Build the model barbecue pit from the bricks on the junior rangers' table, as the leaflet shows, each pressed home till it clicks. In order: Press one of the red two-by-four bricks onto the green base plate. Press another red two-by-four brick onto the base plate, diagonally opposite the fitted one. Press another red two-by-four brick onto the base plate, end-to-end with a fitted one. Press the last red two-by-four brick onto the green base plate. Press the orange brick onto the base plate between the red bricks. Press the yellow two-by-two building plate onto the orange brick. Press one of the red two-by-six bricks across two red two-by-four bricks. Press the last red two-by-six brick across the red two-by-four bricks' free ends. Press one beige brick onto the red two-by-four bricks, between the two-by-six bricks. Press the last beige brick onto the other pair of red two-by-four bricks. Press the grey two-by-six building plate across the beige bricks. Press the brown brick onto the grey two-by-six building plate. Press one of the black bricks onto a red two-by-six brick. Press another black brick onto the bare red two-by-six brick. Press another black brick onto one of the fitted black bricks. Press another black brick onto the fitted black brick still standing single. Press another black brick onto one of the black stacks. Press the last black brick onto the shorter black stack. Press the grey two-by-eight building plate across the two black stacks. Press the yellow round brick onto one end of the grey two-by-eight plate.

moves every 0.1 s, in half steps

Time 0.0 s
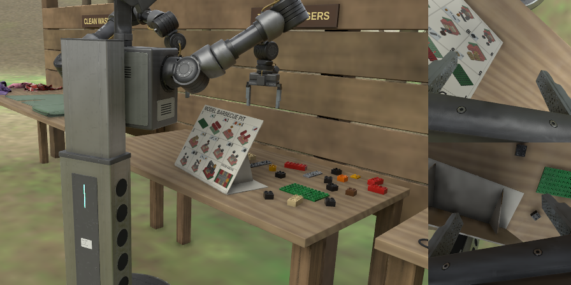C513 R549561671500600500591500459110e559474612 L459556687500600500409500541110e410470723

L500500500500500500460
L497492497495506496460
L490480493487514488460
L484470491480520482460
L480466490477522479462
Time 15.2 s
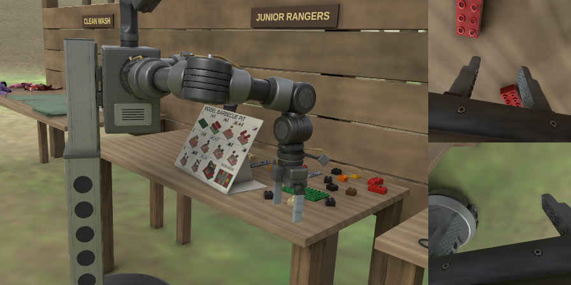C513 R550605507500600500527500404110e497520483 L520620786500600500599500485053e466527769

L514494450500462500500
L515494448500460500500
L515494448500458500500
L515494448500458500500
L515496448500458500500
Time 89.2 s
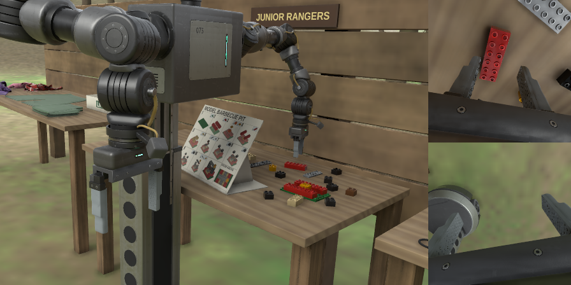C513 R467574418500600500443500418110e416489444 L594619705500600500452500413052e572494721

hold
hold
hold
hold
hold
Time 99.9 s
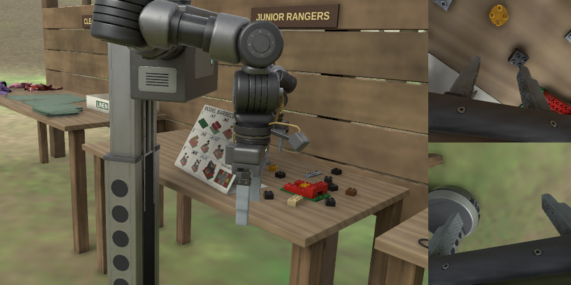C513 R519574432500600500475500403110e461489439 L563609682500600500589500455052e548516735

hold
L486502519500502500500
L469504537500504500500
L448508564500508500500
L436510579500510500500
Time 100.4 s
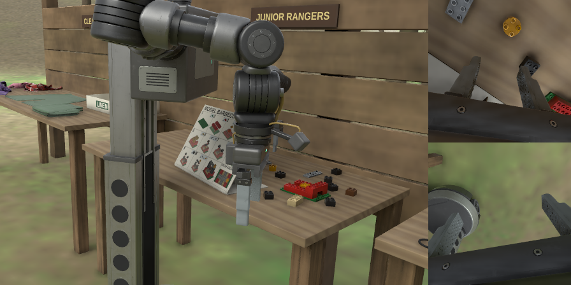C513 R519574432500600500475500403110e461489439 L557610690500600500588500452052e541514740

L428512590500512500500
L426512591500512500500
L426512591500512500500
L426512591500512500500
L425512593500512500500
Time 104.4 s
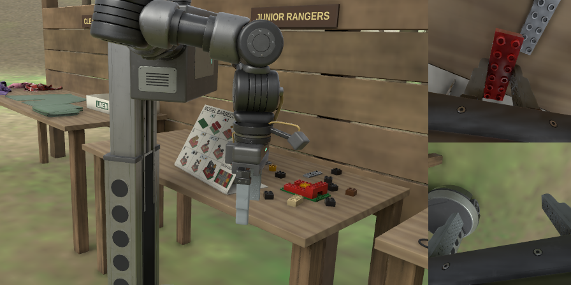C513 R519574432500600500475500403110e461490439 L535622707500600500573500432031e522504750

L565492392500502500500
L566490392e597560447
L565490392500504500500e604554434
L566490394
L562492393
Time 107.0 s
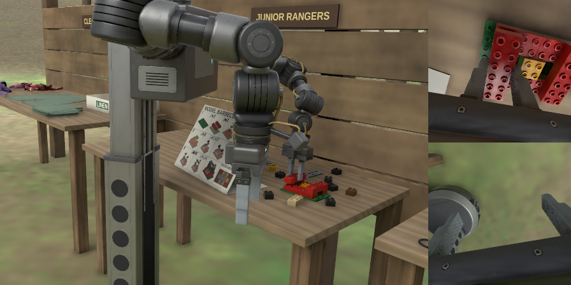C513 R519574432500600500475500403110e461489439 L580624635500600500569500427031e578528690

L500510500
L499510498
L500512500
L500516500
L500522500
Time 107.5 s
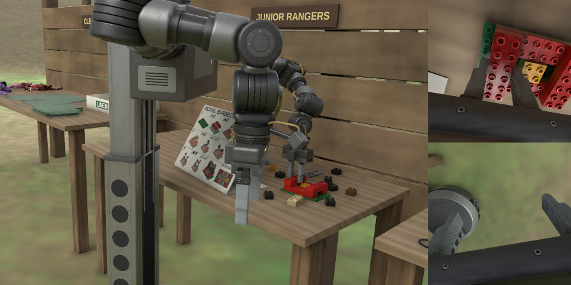C513 R519574432500600500475500403110e461489439 L580625635500600500569500427031e577529689

L500528500
hold
hold
hold
L499510502
L499502502500500500510
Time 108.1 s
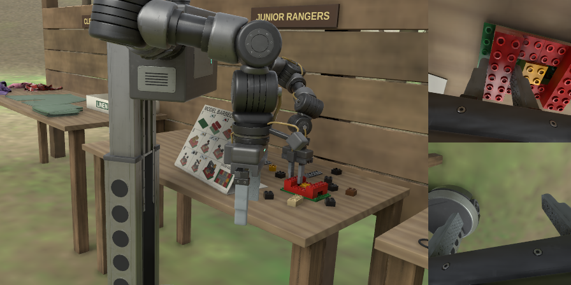C513 R518574432500600500475500403110e461489439 L580626635501600500569500427031e577530689

L499500502500502500508
hold
L498498499
L498494499
L500474500
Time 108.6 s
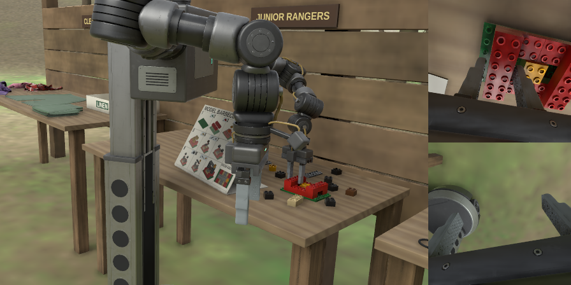C513 R519574432500600500475500403110e461489439 L580626635501600500568500427039e577530689

L500454494499498502513
L494444463499492502500e525458472
L488452428500486500500e533462428
L480470396500484500500e537464392
L479488384500484500500e528480375
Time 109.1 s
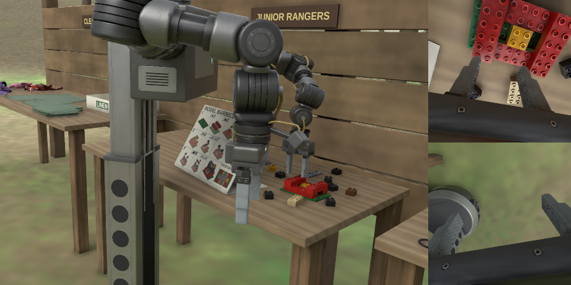C513 R519574432500600500475500403110e461489439 L578616621500600500574500433052e583522679

L478500381500484500500e516496373
L480506388500482500500e504510385
L482514410500484500500
L489524438500490500500
L494520469500494500500
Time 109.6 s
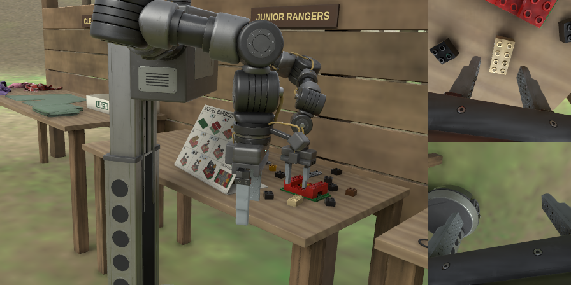C513 R519574432500600500475500403110e461490439 L574619600500600500581500442052e584524654

L497510489
hold
hold
L500500500
L500518500
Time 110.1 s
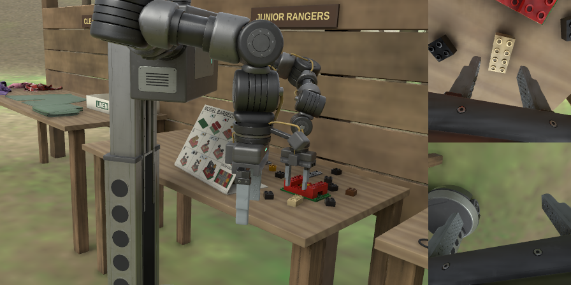C513 R519574432500600500475500403110e461490439 L574620599500600500582500443052e584525653

L502548501500498500500
L502564501500498500493
L504558501
L502536501498500499490
hold
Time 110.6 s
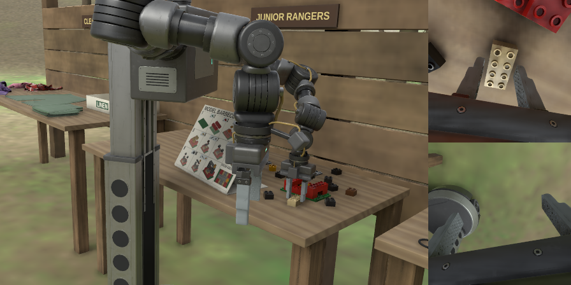C513 R519574432500600500475500403110e461490439 L574631599500600500582500443042e581532652

L500504500500500500460
L499500502500500500460
L500500500500500500469
hold
L500488500500492500500
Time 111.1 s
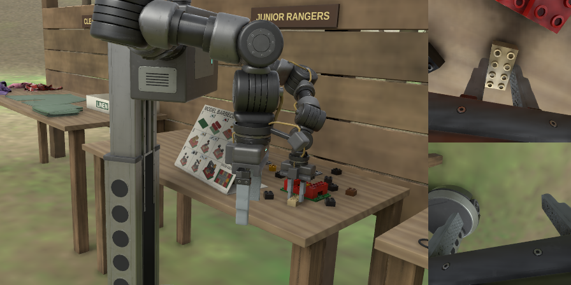C513 R519574432500600500475500403110e461490439 L574631599500600500582500443031e581533652

L499466502500480500500
L503438505500454500500
L505414512500426500500e522440517
L513410529500404500500e528414525
L520420554502394501500e527410545
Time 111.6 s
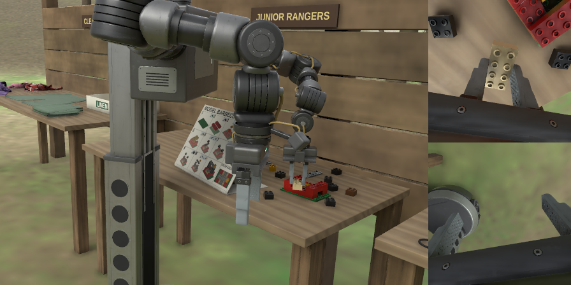C513 R519574432500600500475500403110e461489439 L576615603501600500600499491031e585523656

L528448577501392502500e516434567
L535478589499392502500e504468587
L534506585500402500500e495498584
L525528565500420500500e490518564
L514532537500446500500e490524535
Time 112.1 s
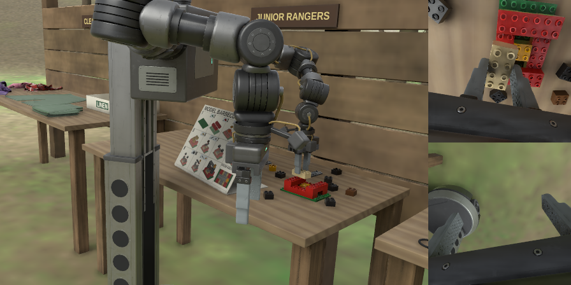C513 R519574433500600500475500403110e461489439 L582613620500600500578500563031e586516673

L506526514500472500500
L501514502
L500508500
hold
hold
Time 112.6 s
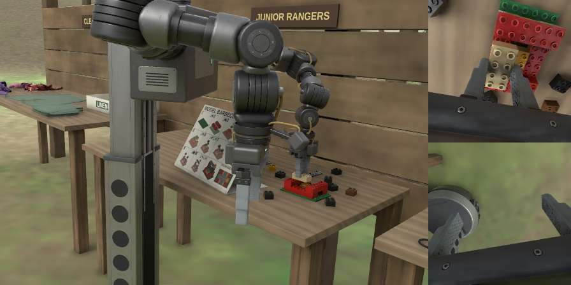C513 R519574432500600500475500403110e461489439 L583616621500600500573500569031e585519675

hold
hold
L499508498497500495500
L499516498494500492500
L500522500493500494500
L499520502
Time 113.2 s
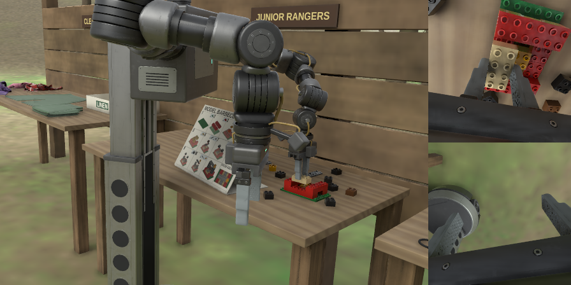C513 R519574432500600500475500403110e461489439 L583618621503600497573499569031e584521676

L499514504498500499500
L497506503
L498504501503500503500
L498506501508500507500
L500514500
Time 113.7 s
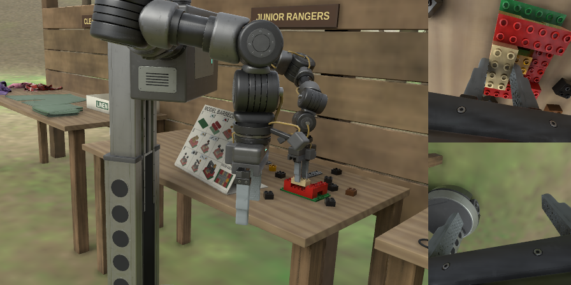C513 R519574432500600500475500403110e461489439 L582621621502600499573500569031e584522675

L500518500
L499518502
L499514502
L500514500
L500516500
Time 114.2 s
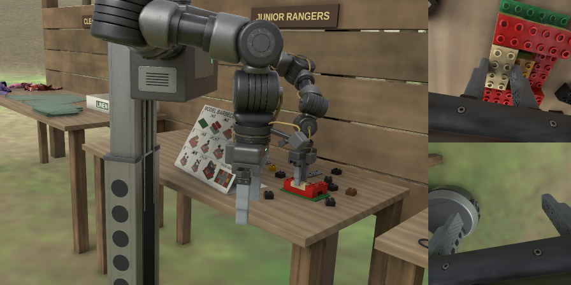C513 R519574432500600500475500403110e461489439 L582624621501600500573500569031e583524674

L500522500
L500528500
L500526500499500502500
hold
hold
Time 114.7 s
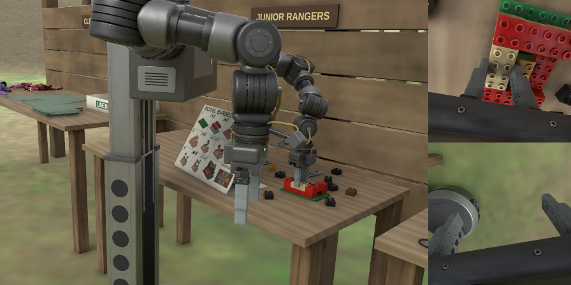C513 R518574432500600500475500403110e461489439 L582625621501600500573499569031e583525674

hold
L500510500
L500500500499500502510
L500498500499500502508
hold
L498498501500500500500
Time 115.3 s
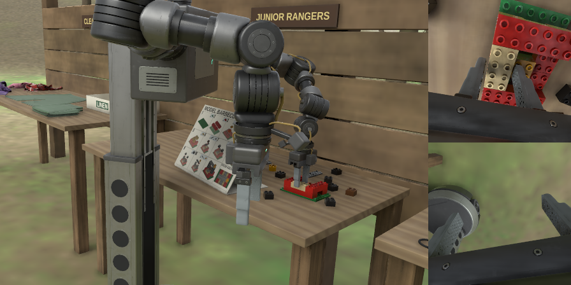C513 R519574432500600500475500403110e461490439 L582625621500600500573500569039e583525674

L498494501
L497472503
L497450510500502500513e508462515
L489444545500504500500e502458551
L475458586500506500500e490464585
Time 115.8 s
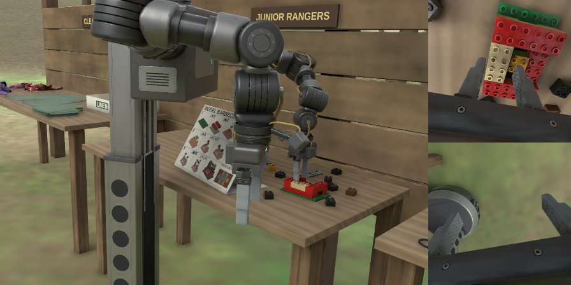C513 R519574432500600500475500403110e461489439 L581618624500600500574500568041e584520677

L466478617500506500500e475476616
L463492627500506500500
L465500627499506502500
L464502625499508502500
L463500627500508500500
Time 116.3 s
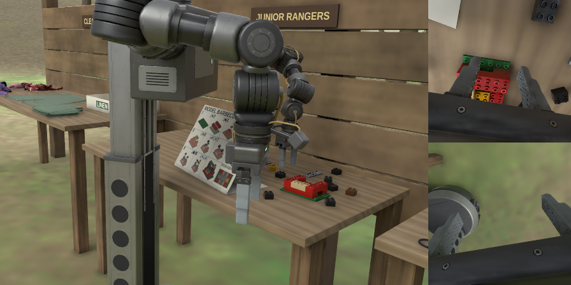C513 R519574432500600500475500403110e461489439 L573615652500600500577500564052e574516706

L464502625500508500500
L463502627502506501500e418480612
L464502625500506500500e412472604
L463500627500508500500
L464500625500508500500
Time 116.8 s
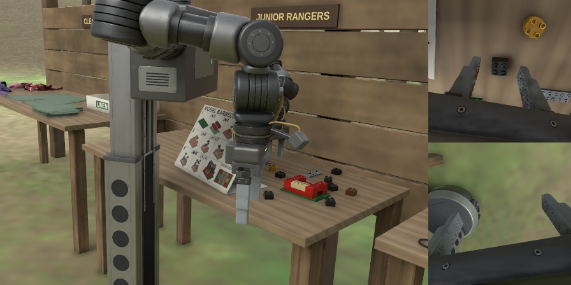C513 R519574432500600500475500403110e461489439 L564615681500600500581500559052e554511731

L463500627500508500500
L463502627500506500500
L463502627500508500500
L465502627500508500500
L466500625500508500500
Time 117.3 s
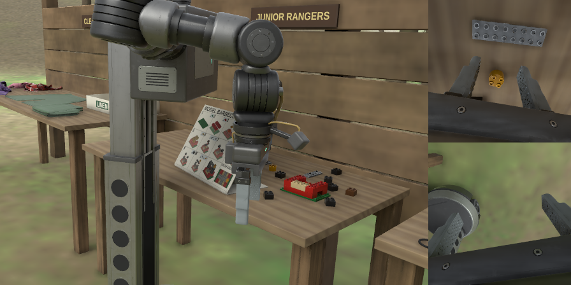C513 R519574432500600500475500403110e461489439 L556615711500600500584500554052e528504748

L464500625500506500500
L465502623502506501500
L465506621502506501500
L474516597501506498500
L481526567501506498500
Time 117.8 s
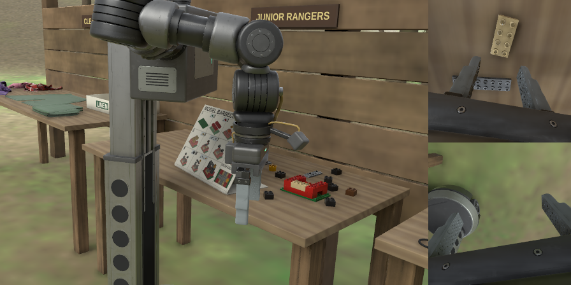C513 R519574432500600500475500403110e461489439 L547617739500600500587500550052e512498753

L490522535
L496512513
hold
hold
hold
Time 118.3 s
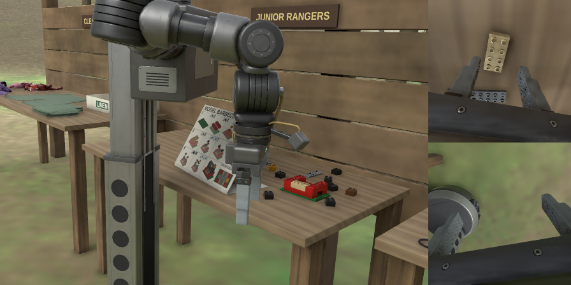C513 R519574432500600500475500403110e461489439 L546619743500600500588500548052e512498753

L494532498500498500500
L491560495500498500493
L491568495499498502500
L497548497
L498526499
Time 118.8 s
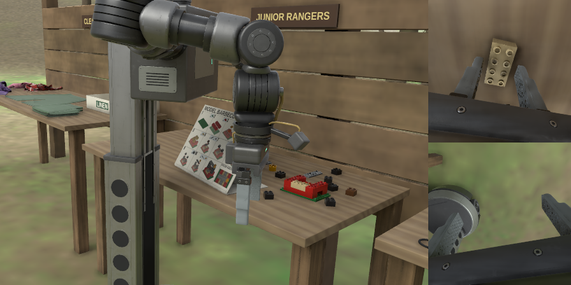C513 R519574432500600500475500403110e461489439 L545630743500600500587500549045e520503751

hold
hold
L500498500500500500460
L500500500500500500460
L500500500500500500469
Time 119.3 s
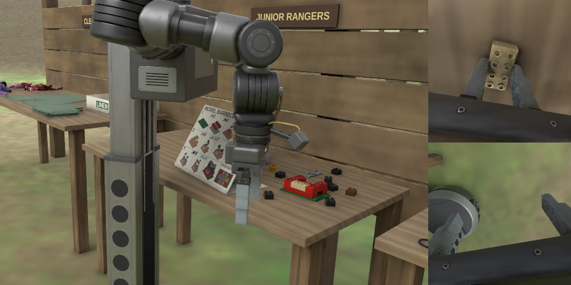C513 R519574432500600500475500403110e461489439 L545631743500600500587500549031e521504750

hold
L500496500
L502478494
L509456484500498500500
L522450452500496500500
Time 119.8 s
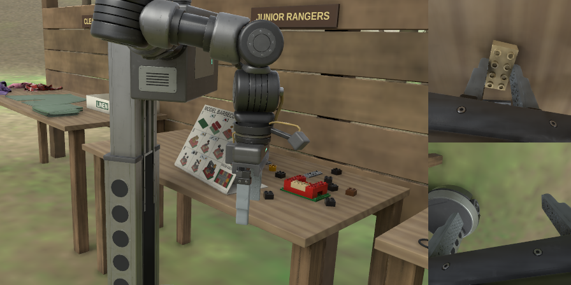C513 R519574432500600500475500403110e461489439 L545626741500600500587500550031e518502751

L536456419500494500500
L545470394500494500500
L549482389500494500500
L550488385500492500500
L550488385500492500500
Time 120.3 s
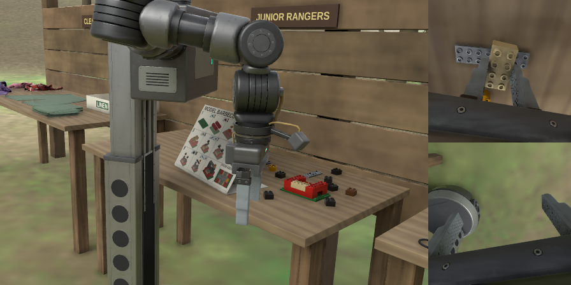C513 R519574432500600500475500403110e461489439 L556620717500600500584500555031e526504749

L550488385500492500500
L549488387500494500500
L550488385500494500500
L550488385500494500500
L549488387499494502500
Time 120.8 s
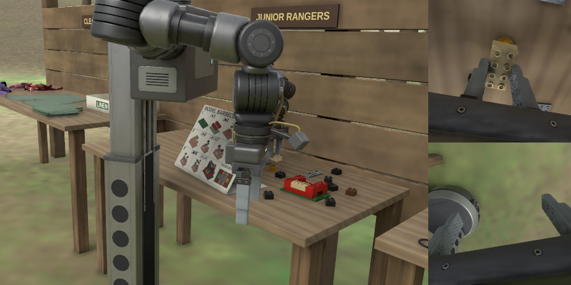C513 R519574432500600500475500403110e461489439 L568617690500600500581499559031e546511738

L549486387498494501500e589520422
L547486389500492500500e586516419
L547486387500492500500e584512410
L550488385500494500500e580512404
L550488385500494500500e574506401
